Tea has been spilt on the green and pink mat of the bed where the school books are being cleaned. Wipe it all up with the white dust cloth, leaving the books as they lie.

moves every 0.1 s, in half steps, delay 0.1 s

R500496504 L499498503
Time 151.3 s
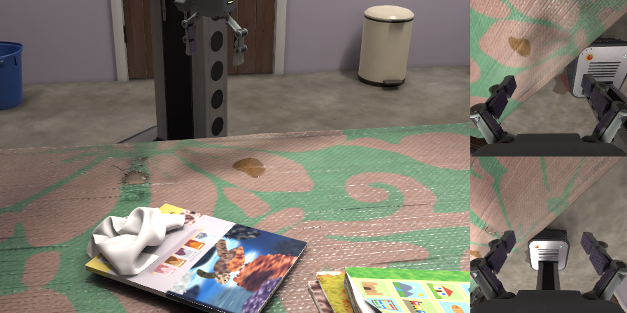C526 R365564525500600500420500560106e384481600 L492587539500600500420500559106e547492586

L497496490498498501500
L490494471494494501500
L478490441489490504500
L468486412483484506500
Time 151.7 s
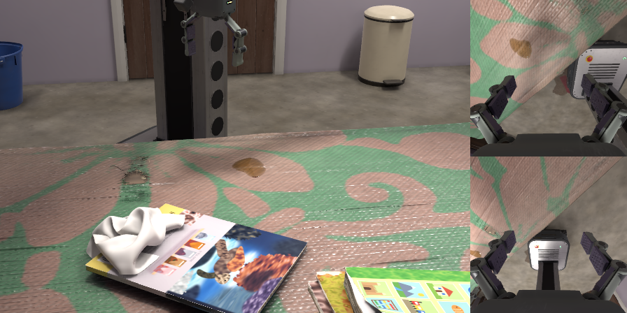C526 R366564525500600500420500560106e384480600 L491586537500600499419500558106e546492586

L459484389477480509500
L453480374476476510500
L451480368473476509500
L451478364471474510500
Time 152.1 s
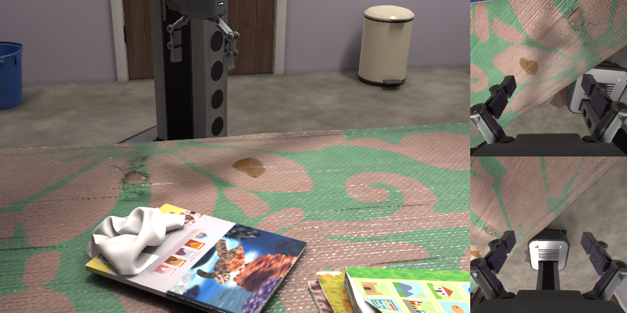C526 R365564525500600500420500560106e384480600 L485585521496599489413502549106e541498584

L450478362471474510500
L450478362471474510500
L450478362471474510500
L450478362471476510500
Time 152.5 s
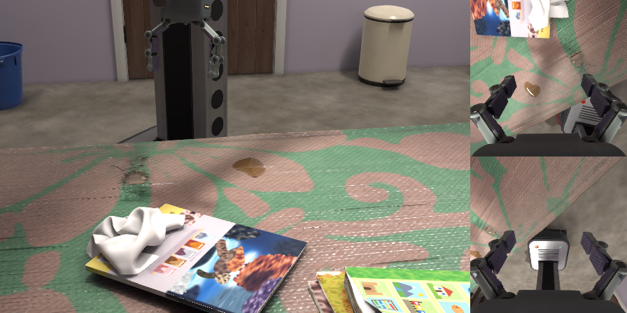C526 R365564525500600500420500560106e384480600 L478582500493597475407503537106e530507579

L450478362471476510500
L450478362471476510500
L452478366471474510500
L453478372473476509500
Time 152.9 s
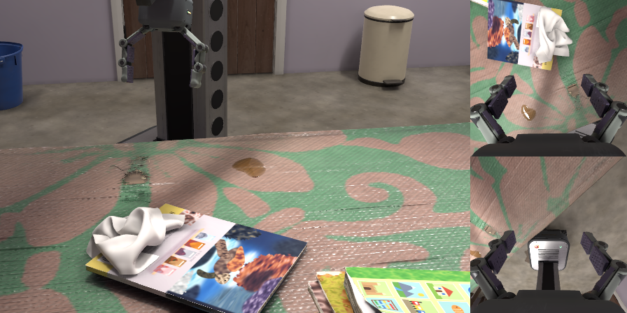C526 R365564525500600500420500560106e384480600 L470579478492592461403502524106e516512572

L459480389476478507500
L466482413480484505500
L477486442485488502500
hold
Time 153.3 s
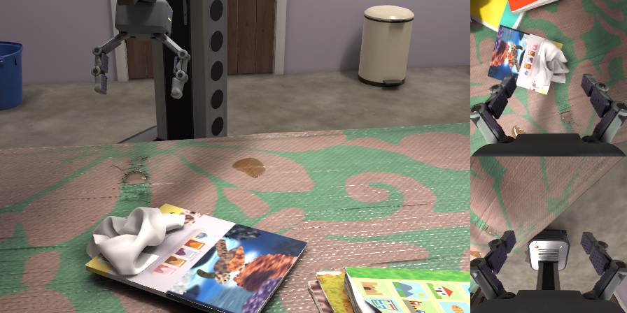C526 R365564525500600500420500560106e384480600 L464577461493587450401500513106e502513564

hold
L499496498
L500496500498500501500
hold
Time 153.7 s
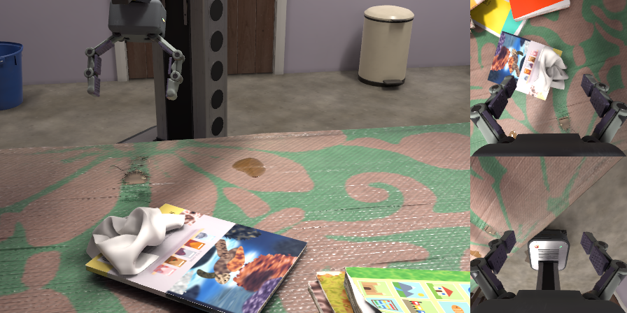C526 R365564525500600500420500560106e384480600 L463576459494585448401500511106e498512562

hold
hold
R500500507e503510505 L502500503
R500510507e502520503 L502510503e496512498
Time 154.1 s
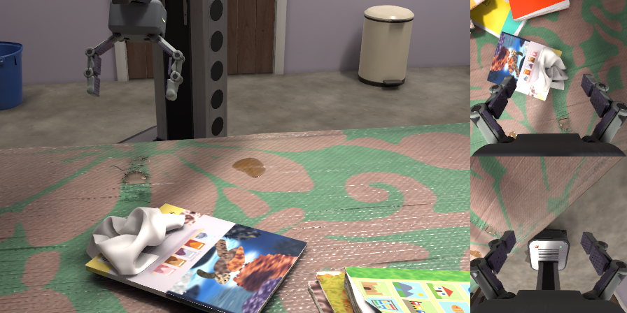C526 R365564525500600500420500560106e384480600 L463576458494585448401500511106e498512562

R502524508e501534502 L499524503e496526498
R502540508e500540500 L499540503e493542497
R501556506e495538496 L499556503e492552498
R501566506e492542495 L499566503e491558496
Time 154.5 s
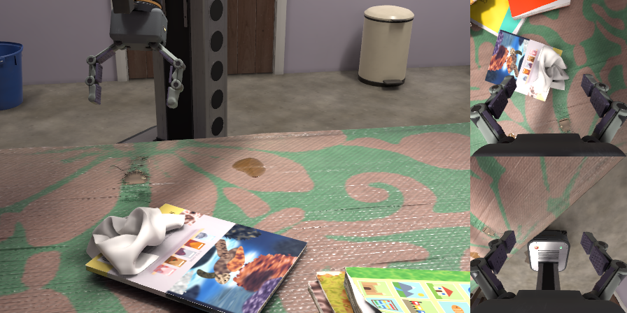C526 R366569525500600500420500560106e384484600 L463581458494585448401500511106e499515562

R500568504e492548495 L499568503e492562498
R500566504e496556498 L499568503e492564498
R500562504e497562499 L501562502e493564497
R501564506e498564501 L501564502e493564497
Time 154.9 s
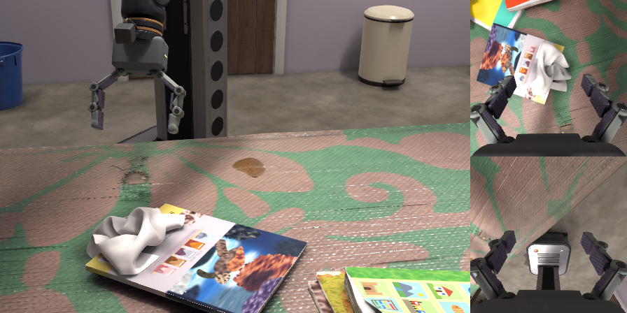C526 R365579525500600500420500560106e383491599 L463592458494585448401500511106e498525562

R501562506e500566500 L501560502e496562498
R500562504e500566500 L499562503e496564498
R500560504e500566500 L499560503e496564498
R500562504e500566500 L499562503e495564499
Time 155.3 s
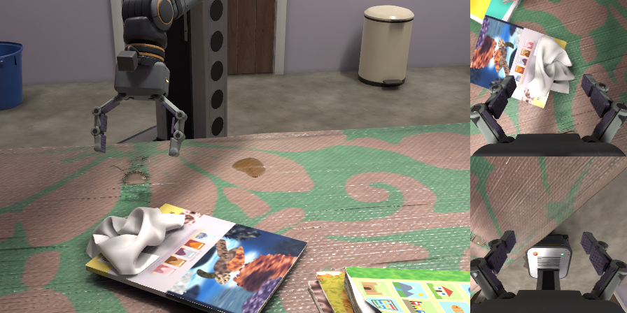C526 R366589525500600500420500560106e383501599 L463601458494585448401500511106e498535562

R500564504e500566500 L499562503e495564499
R500562504e500566500 L501562502e496564498
R500556504e501570502 L501556502e499562498
R500544504e506576506 L501544502e501558497
